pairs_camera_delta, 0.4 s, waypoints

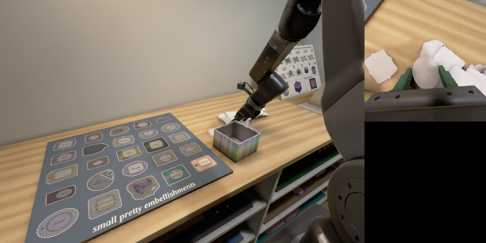R 232 -5 782, -38 51 77, 60 -50 63, 62. Base. Camera 403, -1 -87 -49

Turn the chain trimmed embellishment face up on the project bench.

position x=-1 y=-11 z=-6 rotation rx=-0.2 ry=-0.1 rz=-0.1 grip=-2 | base forward=+0 left=+0 turn_left=+0.0
